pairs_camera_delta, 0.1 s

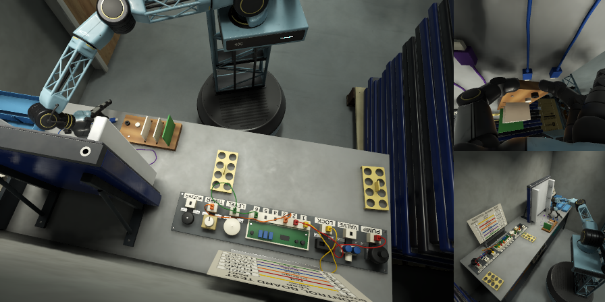R -534 -95 1244, 50 12 86, -18 -96 23, 34, tips 0 -30 158, 30 125 156, 0 27 160, -30 125 157. Base. Camera 1140, -3 -37 -93

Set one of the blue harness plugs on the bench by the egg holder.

position x=+0 y=+4 z=+5 rotation rx=+0.0 ry=+0.2 rz=+0.4 thumb thumb_x=+0 thumb_y=+0 thumb_z=+0 middle middle_x=+0 middle_y=+0 middle_z=+0 ring ring_x=+0 ring_y=+0 ring_z=+0
